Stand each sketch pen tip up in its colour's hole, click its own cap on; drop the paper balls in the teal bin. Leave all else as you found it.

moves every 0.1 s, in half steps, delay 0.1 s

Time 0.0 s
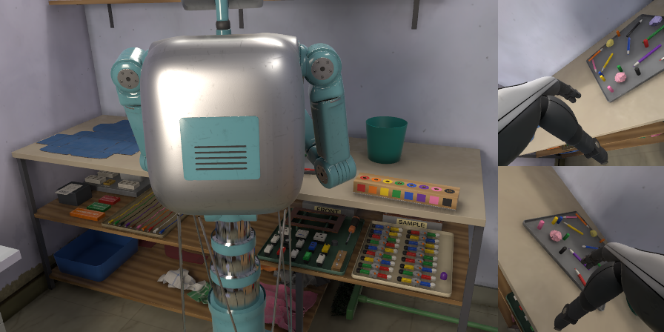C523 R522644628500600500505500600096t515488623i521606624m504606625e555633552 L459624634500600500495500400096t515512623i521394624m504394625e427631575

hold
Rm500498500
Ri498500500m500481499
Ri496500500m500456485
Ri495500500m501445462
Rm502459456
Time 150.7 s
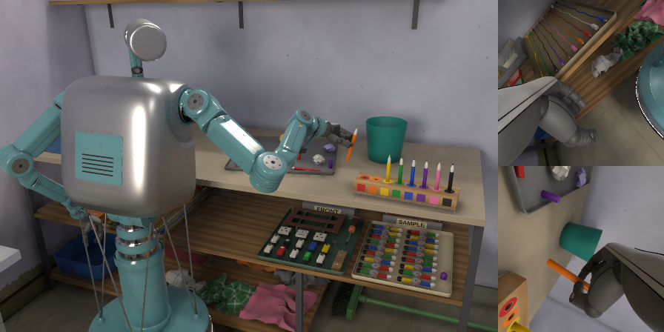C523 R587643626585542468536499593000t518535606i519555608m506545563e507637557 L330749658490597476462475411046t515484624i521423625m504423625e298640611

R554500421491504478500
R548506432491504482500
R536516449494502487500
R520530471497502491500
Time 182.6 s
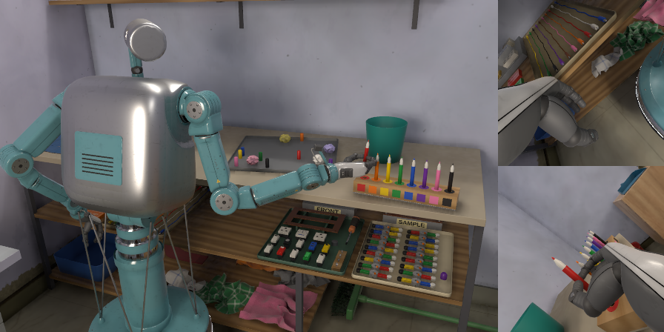C523 R592649611562490578578505438000t519536606i519556607m507545562e473672591 L330749658490597476462474411046t515484624i521423625m504423625e298640611

hold
R502500501496500494500
R503500499491500490500
R503504499489500488500
R500508500491500489500
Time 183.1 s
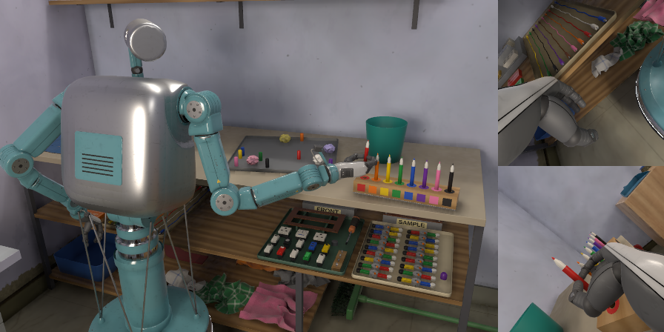C523 R592649611562491578578499438000t519536606i519556607m507545562e474671585 L330749658490597476462474411046t515484624i521423625m504423625e298640611

hold
R500502500499500497500
hold
hold
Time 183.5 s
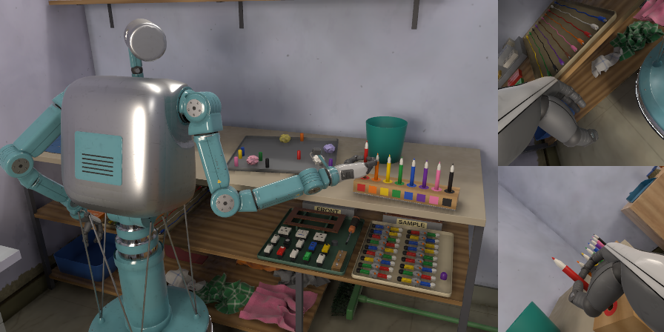C523 R592650611561491578578493438000t519536606i519556607m507545562e474670582 L330749658490597476462474411046t515484624i521423625m504423625e298640611

hold
R500502500501500498500
R501504498499500496500
R501508498
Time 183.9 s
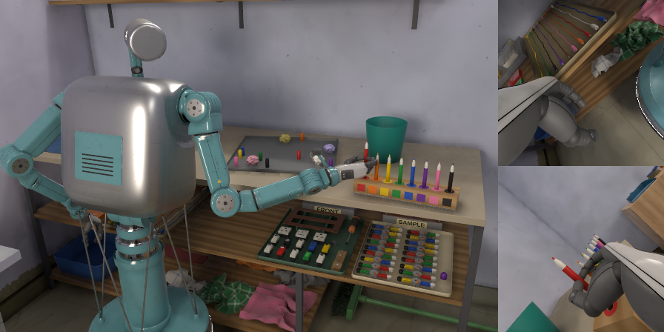C523 R592650611561490578578493438000t519536606i519556607m507545562e474670580 L330749658490597476462474411046t515484624i521423625m504423625e298640611

R499508497
R498508499
R500508500
hold
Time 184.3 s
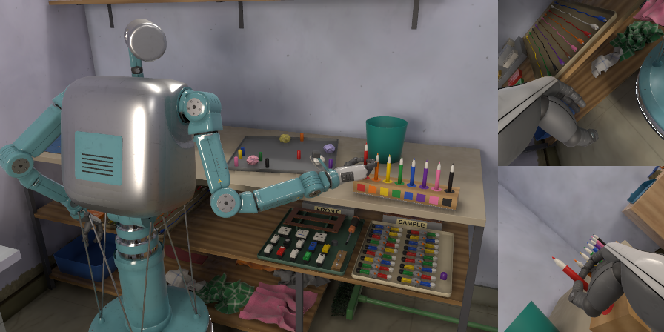C523 R592651611561490578578492438000t519536606i519556607m507545562e474668577 L330749658490597476462474411046t515484624i521423625m504423625e298640611

hold
hold
R500508500t500511494
R500514500
